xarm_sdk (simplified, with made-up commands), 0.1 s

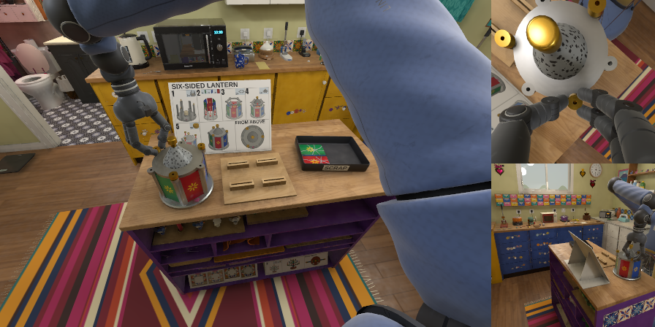R 679 182 168, -6 -10 -99, -58 81 -4, 12, tips 0 -19 176, 15 15 177, -15 17 177. Camera 138 -17 554, 72 -13 -68, -18 -98 0
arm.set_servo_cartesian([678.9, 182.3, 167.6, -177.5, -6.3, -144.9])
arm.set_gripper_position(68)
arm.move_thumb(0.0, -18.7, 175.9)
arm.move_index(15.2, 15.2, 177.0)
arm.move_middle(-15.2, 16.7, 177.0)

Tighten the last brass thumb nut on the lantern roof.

arm.set_servo_cartesian([678.0, 182.3, 167.1, -175.1, -5.0, -168.3])
arm.set_gripper_position(0)
arm.move_thumb(0.0, -10.2, 172.9)
arm.move_index(15.2, 11.4, 175.5)
arm.move_middle(-15.2, 10.0, 175.2)
